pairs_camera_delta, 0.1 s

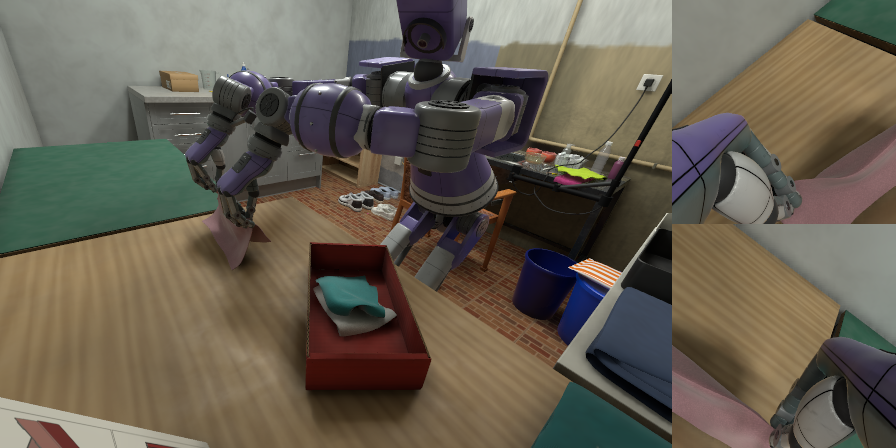R -303 -93 771, 6 83 55, -77 39 -51, 0, tips 12 37 125, 18 50 125, 5 49 125, -12 47 122. L -186 -14 641, 5 83 55, 83 -35 45, 0, tips 12 -44 123, 22 -45 124, 4 -55 128, -13 -47 122. Base. Camera 406, 8 -88 -46

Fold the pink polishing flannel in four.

R: position x=+4 y=+0 z=+2 rotation rx=+4.9 ry=+3.2 rz=-5.3 thumb thumb_x=+5 thumb_y=+21 thumb_z=-7 index index_x=+1 index_y=-13 index_z=-5 middle middle_x=+0 middle_y=-3 middle_z=-1 | L: position x=+3 y=-1 z=+3 rotation rx=+4.6 ry=+3.3 rz=-5.4 thumb thumb_x=+6 thumb_y=-12 thumb_z=-5 index index_x=-2 index_y=+7 index_z=-3 middle middle_x=+0 middle_y=+9 middle_z=-5 ring ring_x=+0 ring_y=+0 ring_z=+0 | base forward=+0 left=+0 turn_left=+0.0
